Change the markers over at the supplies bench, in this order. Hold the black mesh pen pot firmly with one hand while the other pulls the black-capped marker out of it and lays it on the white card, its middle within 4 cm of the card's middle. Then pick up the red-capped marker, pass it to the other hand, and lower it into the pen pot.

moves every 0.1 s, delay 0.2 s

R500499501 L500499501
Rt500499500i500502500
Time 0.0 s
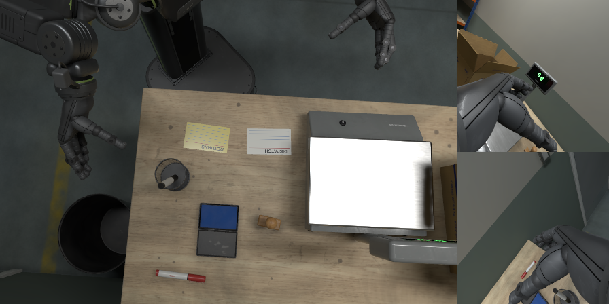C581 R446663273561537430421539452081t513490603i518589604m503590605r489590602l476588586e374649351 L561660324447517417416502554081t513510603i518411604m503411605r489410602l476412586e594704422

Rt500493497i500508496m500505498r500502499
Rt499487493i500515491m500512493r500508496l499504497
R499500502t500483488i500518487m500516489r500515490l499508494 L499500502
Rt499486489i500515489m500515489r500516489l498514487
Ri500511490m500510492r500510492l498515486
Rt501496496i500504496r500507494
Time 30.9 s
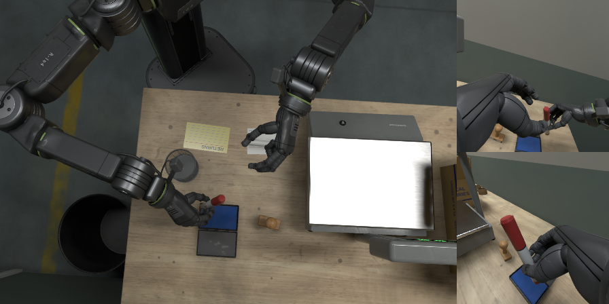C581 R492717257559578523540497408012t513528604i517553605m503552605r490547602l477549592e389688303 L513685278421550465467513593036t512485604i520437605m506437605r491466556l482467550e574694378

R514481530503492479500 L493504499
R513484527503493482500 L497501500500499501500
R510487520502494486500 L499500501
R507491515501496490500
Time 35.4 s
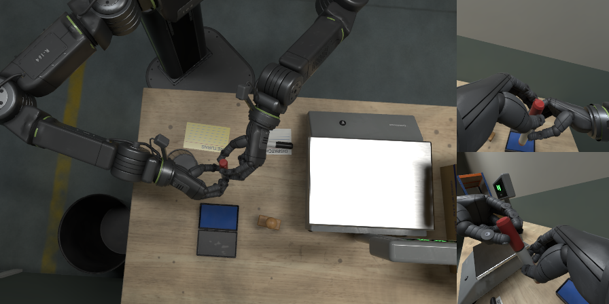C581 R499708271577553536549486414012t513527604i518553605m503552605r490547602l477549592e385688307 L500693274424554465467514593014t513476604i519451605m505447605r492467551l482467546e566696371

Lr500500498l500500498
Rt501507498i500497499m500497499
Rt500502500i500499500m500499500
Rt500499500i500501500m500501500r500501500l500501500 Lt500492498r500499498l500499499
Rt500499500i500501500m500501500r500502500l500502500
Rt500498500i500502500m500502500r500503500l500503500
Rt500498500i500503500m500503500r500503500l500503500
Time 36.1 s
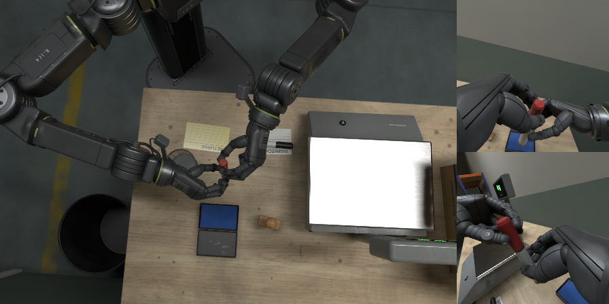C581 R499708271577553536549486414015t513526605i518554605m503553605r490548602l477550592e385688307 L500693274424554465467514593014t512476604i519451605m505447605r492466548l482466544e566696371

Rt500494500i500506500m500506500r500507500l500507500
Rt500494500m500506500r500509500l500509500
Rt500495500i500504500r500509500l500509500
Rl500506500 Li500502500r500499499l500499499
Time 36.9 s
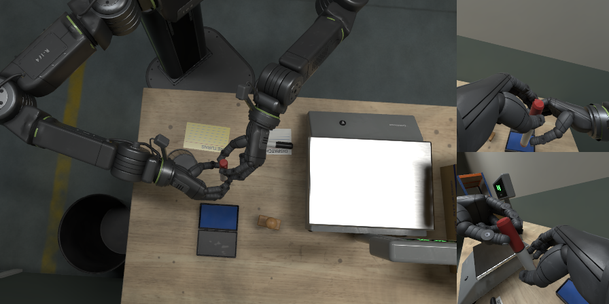C581 R499708271577553536549486414030t512518605i518561605m503560605r489561602l477563592e385688307 L500693274424554465467514593014t512476604i519451605m505447605r492465547l482465542e566696371

R499498501t500495500i500505500m500505500r500505500l500505500
R497496500t500493500i500507500m500507500r500507500l500507500
R492492498
R486489496 L499500502
R478484492 L497499504500501500500
R473480489 L494499508499503500500
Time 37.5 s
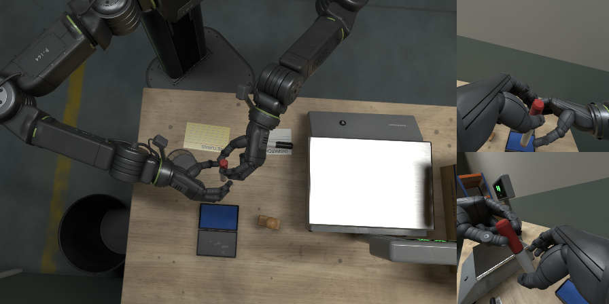C581 R497707270577553536549486414042t512512605i518567605m503567605r489567602l477569592e384688308 L500693274424554465467514593014t512476604i519451605m505447605r492465547l482465542e566696371

R470478488 L488498515498507499500
R472479489 L480499523497510498500
R477483491 L471500531497514497500
R484488494 L464503534496517497500
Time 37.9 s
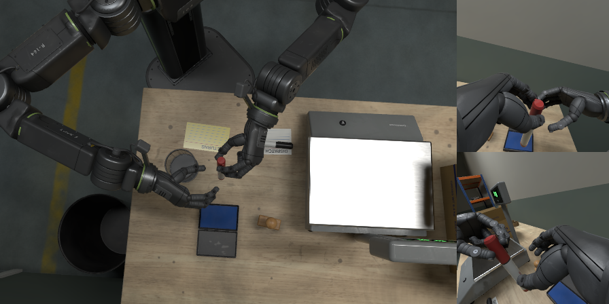C581 R487700265577553536549486414043t512512605i518567605m503567605r489568602l477569592e380688312 L496693278422555469473516595014t512476604i519451605m505447605r492465547l482465542e567696372

R491493497 L459511530496518497500t500491497m500507497r500499500
R496496500 L457520521496518497500t500489497i500503499
L459527509496515498500t500491497i500502499
L465529500497512498500t499493498
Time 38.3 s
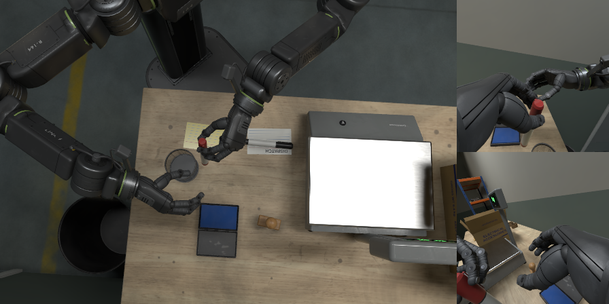C581 R483697264577553536549486414043t512512605i518567605m503567605r489568602l477569592e379689314 L485695287420556480490520597014t512475604i519451605m505447605r492464547l482465542e566698371

L474525497498508499500i500501500m499506498e485500489
L482519497499505499500e490490491
L491510499499503499500t500492498
Lt500494499
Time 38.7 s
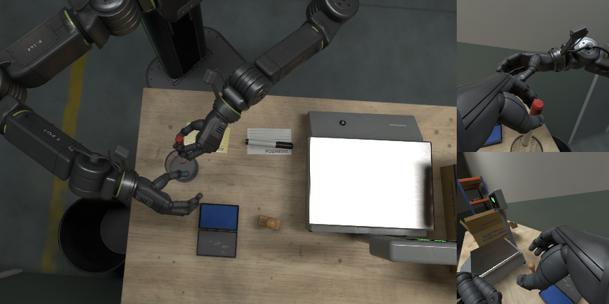C581 R482697263577553536549486414043t512512605i518567605m503567605r489568602l477569592e379689314 L473704287419557490504523597014t512476604i520451605m505447605r492464547l482465542e561700368

Lt500492498
hold
Lt500491498i500502499m500507497
hold
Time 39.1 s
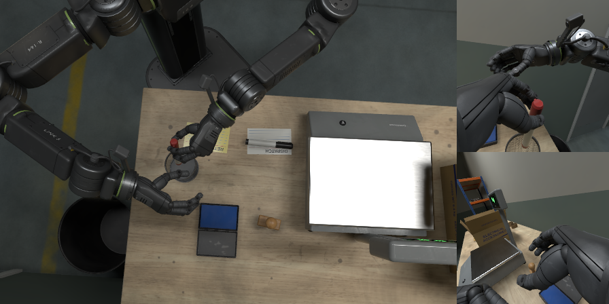C581 R483697264577553536549486414043t512512605i518567605m503567605r489568602l477569592e379689314 L472706287419558491506524597014t512475604i520451605m505447605r492464547l482465542e561698367

hold
L499504502
L499510502499499500500e500499500
L499521501498499499500e500500500
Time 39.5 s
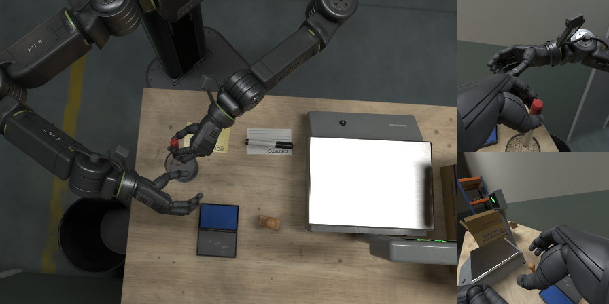C581 R482697264577553536549486414043t512512605i518567605m503567605r489568602l477569592e379689314 L472707287419558491506524597014t512475604i520452605m505447605r492464547l482465542e561698367

L500531501498499498500
L500541501498499498500
L500546502
L499544502e494530504
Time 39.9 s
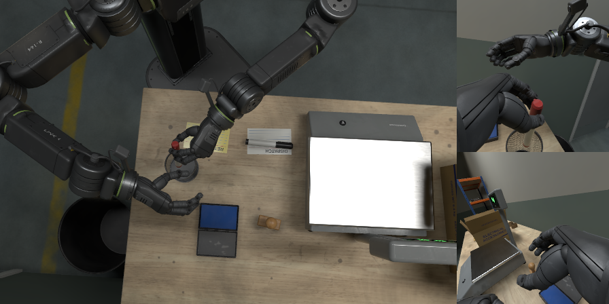C581 R482697264577553536549486414043t512512605i518567605m503567605r489568602l477569592e379689314 L472716286420559489505526597014t512475604i520452605m505447605r492464547l482465542e561701368

L499539503e494528505
L500529503
L500520504
L500512504
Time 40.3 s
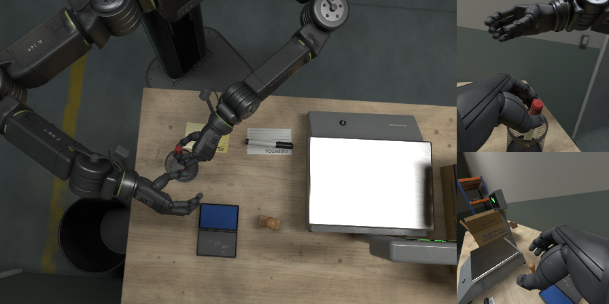C581 R482697263577553536549486414043t512512605i518567605m503567605r489568602l477569592e379689314 L471730287420559488505526596014t512475604i520452605m505447605r492464547l482465542e559711369

L500507503
hold
hold
hold
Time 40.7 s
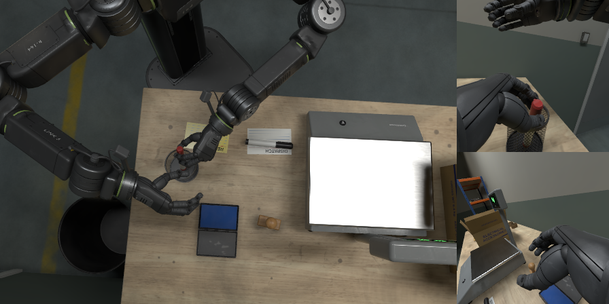C581 R482697264577553536549486414043t512512605i518567605m503567605r489568602l477569592e379689314 L472734287420559488505526596014t512475604i520452605m505447605r492464547l482465542e559713370

L500499502t500493498m500505498
Lt500498499i500501500m500502499
Lt500501500i500499500m500499500
Lt500501500i500498500m500499500
Lt500502500i500497500m500498500
Lt500502500i500497500m500498500
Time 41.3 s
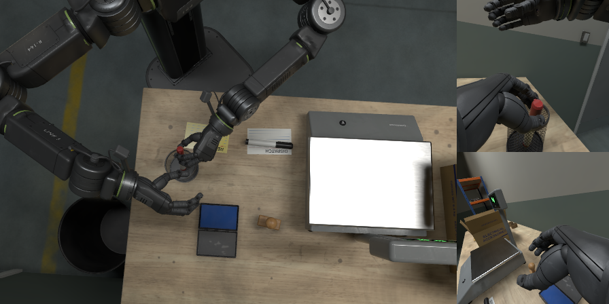C581 R482697264577553536549486414043t512512605i518567605m503567605r489568602l477569592e379689314 L472734287420559488505526596016t512477604i520451605m505446605r492464547l482465542e559713370

Lt500505500i500493500m500495500r500501501l500500501
Li500491500m500495500r500502503l501502502
Lr500502505l500501503
Lr500501503l501502504
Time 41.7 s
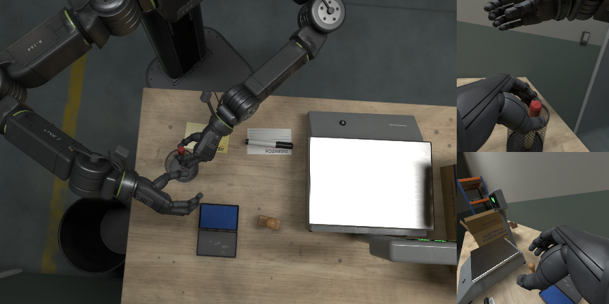C581 R482697264577553536549486414043t512512605i518567605m503567605r489568602l477569592e379689314 L472734287420559488505526596026t512481604i520444605m505441605r492465548l482466543e559713370

Lr500500502l500501505
Lr500500502
hold
Lr500500502
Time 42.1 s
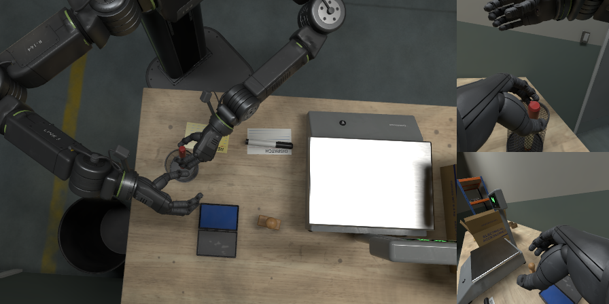C581 R482697264577553536549486414043t512512605i518567605m503567605r489568602l477569592e379689314 L472734287420559488505526596030t512482604i520440605m505440605r492466552l482468548e559713370

Lr500500502l501500501
hold
Lt500503501i499496501m500496500r500500502
L502498502t500507501i499492501m500493500
L505495503t501506500i500493500
L511491504m500496500
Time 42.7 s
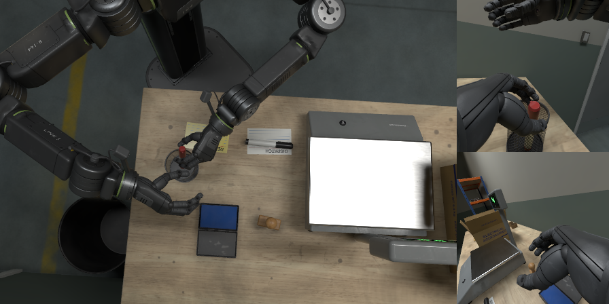C581 R482697263577553536549486414043t512512605i518567605m503567605r489568602l477569592e379689314 L472734287420559488505526596040t512487605i520434606m505435605r492466556l483468550e559713370

L518485505
L526479506
L533475506
L534473507
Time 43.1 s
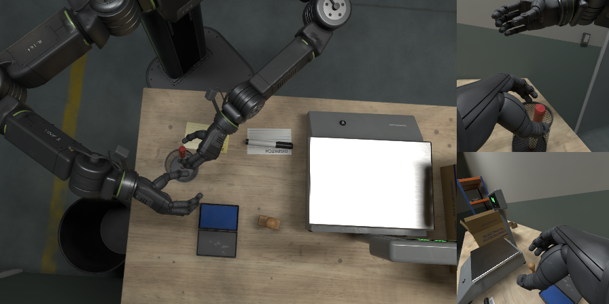C581 R482697263577553536549486414043t512512605i518567605m503567605r489568602l477569592e379689314 L477730288420559488505526596044t513489604i520432605m505432605r492466556l483468550e563708372

L532475507
L524480506
L517486505
L509492504
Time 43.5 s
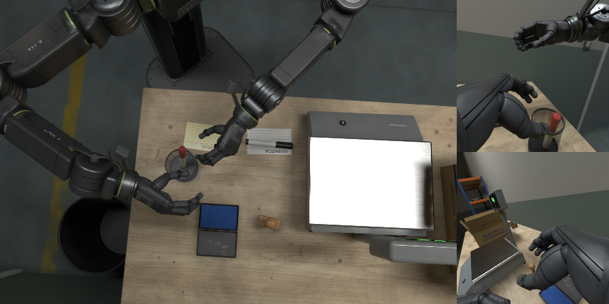C581 R483697264577553536549486414043t512512605i518567605m503567605r489568602l477569592e379689314 L488721289420559488505526596044t513489604i520432605m505432605r492466556l483468550e571699376

hold
hold
hold
hold
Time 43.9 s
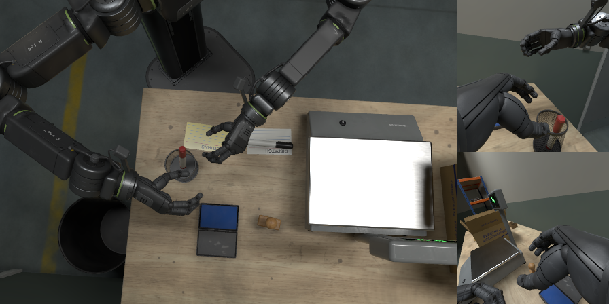C581 R482697263577553536549486414043t512512605i518567605m503567605r489568602l477569592e379689314 L491720290420559488505526596044t513489604i520432605m505432605r492466556l483468550e573698377

hold
hold
hold
hold
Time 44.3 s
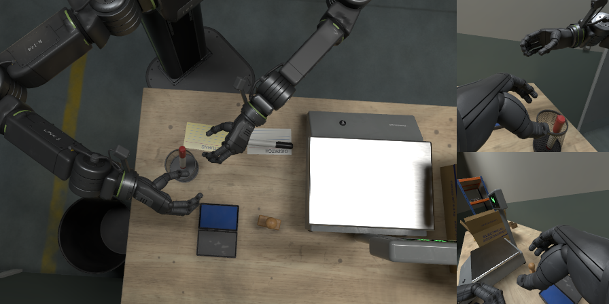C581 R482697264577553536549486414043t512512605i518567605m503567605r489568602l477569592e379689314 L491720290420559488505526596044t513489604i520432605m505432605r492466556l483468550e573699377

hold
hold
hold
hold
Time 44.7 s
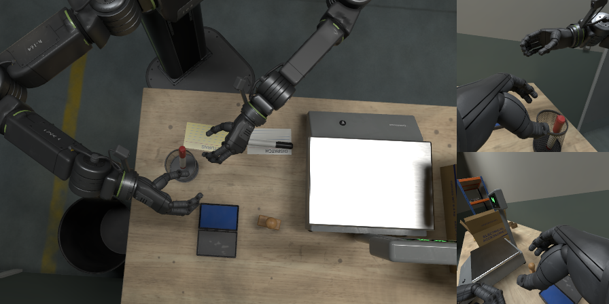C581 R482697264577553536549486414043t512512605i518567605m503567605r489568602l477569592e379689314 L491720290420559488505526596044t513489604i520432605m505432605r492466556l483468550e573699377

done
